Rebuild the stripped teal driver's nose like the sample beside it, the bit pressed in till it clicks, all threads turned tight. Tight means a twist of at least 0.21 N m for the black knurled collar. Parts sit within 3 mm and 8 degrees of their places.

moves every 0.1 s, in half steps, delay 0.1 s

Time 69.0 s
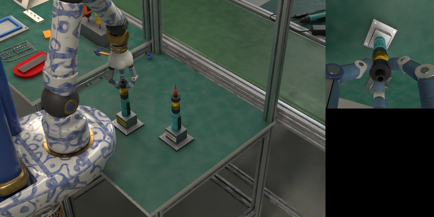C541 R457787612500600499586501552024t500480646i518511646m482509646e435664562

R500498506503606500500
R501498504501606499500m533484476
R501498504500606500500
R501498504501598501500
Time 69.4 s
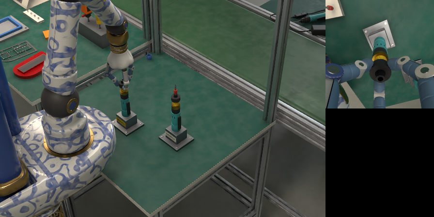C541 R456787612500600500599500485024t500481646i518511646m482509646e433664563

R501496504501562499500
R501496504501524499500m531481477
hold
Ri466486477m529478477
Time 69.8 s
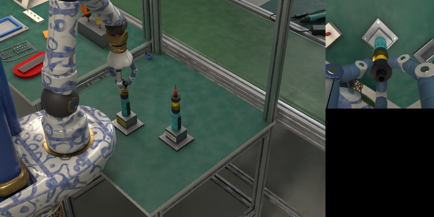C541 R456787612500600500581500442025t500481645i520509646m484513646e431664563

R503498506500506500500
R501498504500532500500
R501496504501556499500
R501496504503544500500
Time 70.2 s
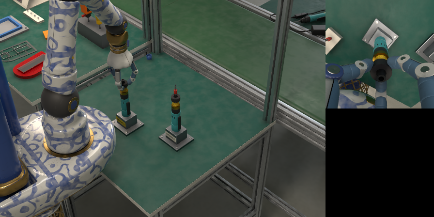C541 R456787612500600499571500430025t500481645i520509646m484512646e431664564

Rt500524486i464488477m529477477
R503496503500504500500
hold
Ri462490476m527477477
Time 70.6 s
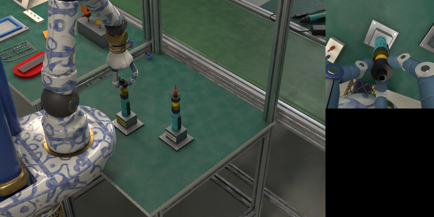C541 R456787612500600500561500421025t500482645i522508646m485512646e431664564

Rt500518490i471488483m523483484
Rt500506497i489497496m508493496
Rt500499500i500500501m499500500
Rt500499500i500501500m499500500
Rt500499500i501501500m499500500
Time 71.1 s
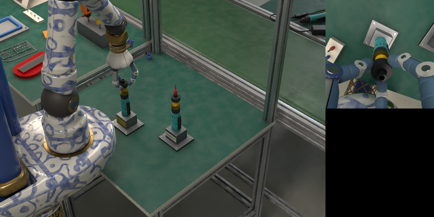C541 R456787612500600500561500421029t500480646i523509647m483514647e431663564

Rt500498499i502501499m499500499
Rt500494500i505503500m495502499
Rt500492500i503504500m492501499
R500500500t500494501i502504500
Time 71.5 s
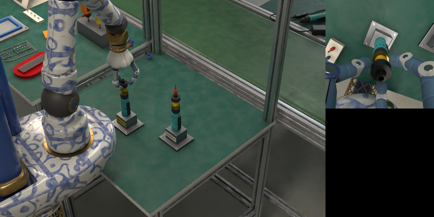C541 R456786612500600500561500421034t500477645i525510646m481515646e431663564

R500496500500498500500t500501501i495501500m501496500
R500472500500494500500m502497501
R499444501500488500500t500504500
R491426506500482500500t500504500i496498500m504498500
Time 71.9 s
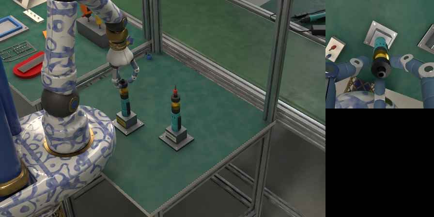C541 R456784612500600500562500422037t500474646i523513647m477513646e430663562

R483428514500478500500t500502500i497499499m503498499
R466462531500474500500t500510496i486492494m514492494
R452504545500474500500t500501499i498499499m502499499
R442542549499474501500t500508497i490494496m510494496
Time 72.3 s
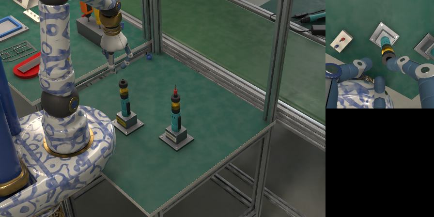C541 R451772617500600501576500435020t500481645i515508644m485509644e425661555

R433564546499474501500t500497502i505503503m496503503
R426576534500474500500t500501500i498499500m503499500
R422578518501476501500t500496502i506504503m494503503
R419576501501480501500t500497502
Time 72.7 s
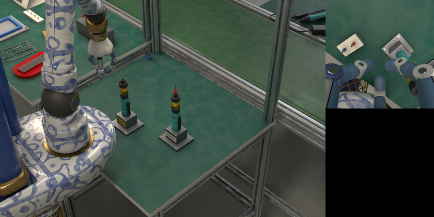C541 R439783625500600499586499448019t500481645i515508645m485509645e427664567

R419576487501484501500e494520548
R422576478i502501501e488522551
R432576477e478526555
R452568483e477528554
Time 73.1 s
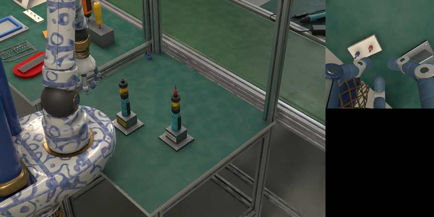C541 R422800623500600499591500458027t500478647i518511646m482510646e425669579

R475554491
R490528496
hold
hold
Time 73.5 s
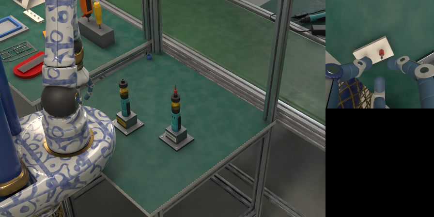C541 R415811621500600500591500458027t500478647i518511647m481510646e421674588

hold
R503524500
R506550500
R506562500
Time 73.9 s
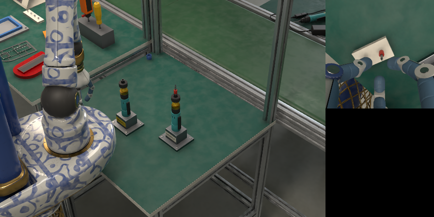C541 R415813620500600500591500458027t500478647i519511647m481510646e421675590

R503558500
R500548500
R500536500
R499520499
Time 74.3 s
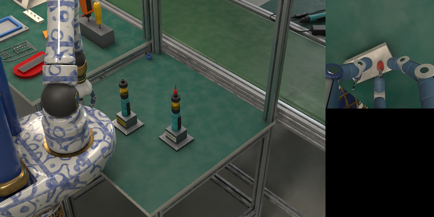C541 R416825621500600500591500458027t500478647i519511647m481510646e419684601

R501506499
hold
hold
Rt500504500i498498500m502499500
R500498500t500506500i496497500m504498500
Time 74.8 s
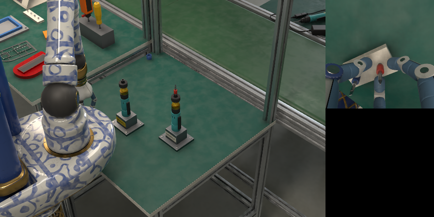C541 R416828620500600500591500458027t500478647i519511647m481510646e419686603

Rt500506500i495497500m504498500
Rt500506500i495498500m504498500
Rt500506500i495498500m504498500
Rt500506500i495497500m504498500
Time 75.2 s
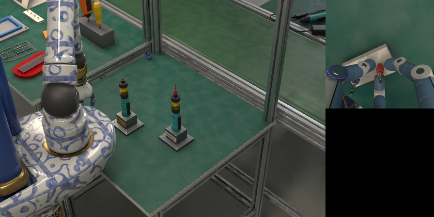C541 R416828620500600500591500458016t500485647i514508647m485508647e419686602

Rt500506500i495497500m504498500
Rt500502500i497498500m502499500
Rt500506497i493496496m507496496
R500496500t500511493i486492490m514492491
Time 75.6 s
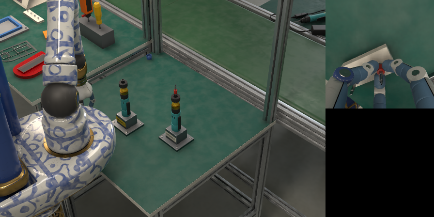C541 R416828620500600500591500458009t500490648i511507648m488507647e419686602

R500472500t500515491i482489487m518490488
R504442499
R520416494t500513493i483490489
R535400493
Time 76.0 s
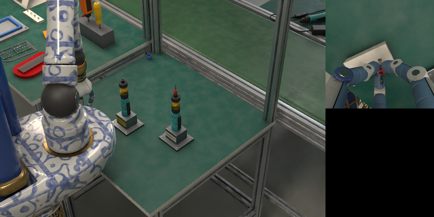C541 R416822620500600500591500458006t500491646i510506646m489506646e420681597

R548398489
R557402489
R562404486
R565406486
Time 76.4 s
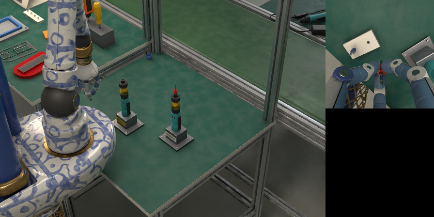C541 R425801619500600501591500458006t500491646i510506646m489506646e427668577

R568408486499500499500
R571410486
R574412486
R575414485
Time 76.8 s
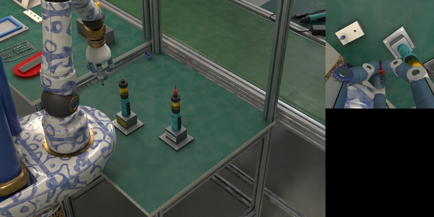C541 R439781616500600501591500458006t500491646i510506646m489506646e425662558

R571426486
R564444488i482491489
R544484493
R521518496
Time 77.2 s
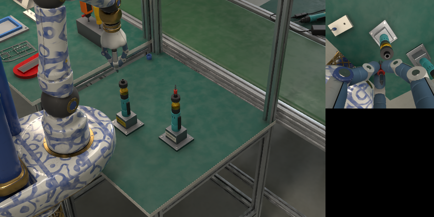C541 R452767613500600501591501458006t500491646i510506646m489506646e423660550

R507522499
hold
hold
hold
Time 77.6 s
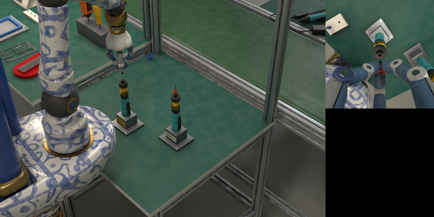C541 R457768612500600500591500458006t500491646i510506646m489506646e424661552

R500514500
R497526500
R497524500
R499518499
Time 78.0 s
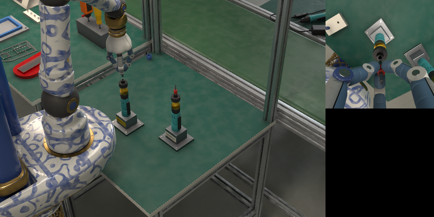C541 R456771612500600500591500458006t500491646i510506646m489506646e425661554

R500514500
R501514501
R500516500
R499516499
